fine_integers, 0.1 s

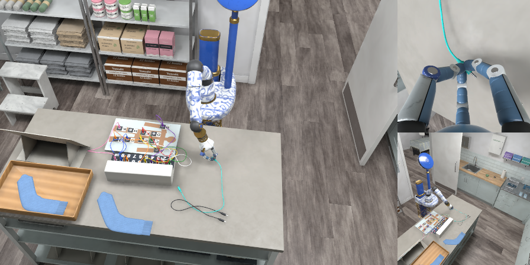R 565 109 51, 18 44 -88, -54 -70 -46, 1, tips 0 -5 143, 10 2 145, -10 2 145. Base. Camera 1849 149 1796, -64 -7 -76, -12 99 1
56489,10890,5051,-25174,8139,-517,65,0,-494,14271,964,241,14494,-998,156,14489,0,0,0

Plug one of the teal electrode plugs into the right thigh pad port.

50833,13038,5134,-25576,6171,-202,648,0,606,13571,-1236,-759,12894,1202,-744,12889,-2,-21,0
